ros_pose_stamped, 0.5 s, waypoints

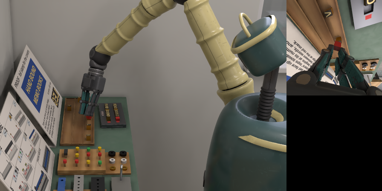R 699 -323 91, 10 46 -88, -95 31 5, 16. Base. Camera 214 1326 997, 14 -89 -43, -98 -18 5
pose: {position: {x: 0.6988, y: -0.3228, z: 0.0905}, orientation: {x: -0.562, y: 0.790, z: 0.163, w: 0.181}}
gripper: {position: 0.0160}
base: {forward: 0.0000, left: 0.0000, turn_left: 0.000}

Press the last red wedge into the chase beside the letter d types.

pose: {position: {x: 0.6284, y: -0.3857, z: 0.0758}, orientation: {x: -0.770, y: 0.582, z: 0.255, w: 0.060}}
gripper: {position: 0.0002}
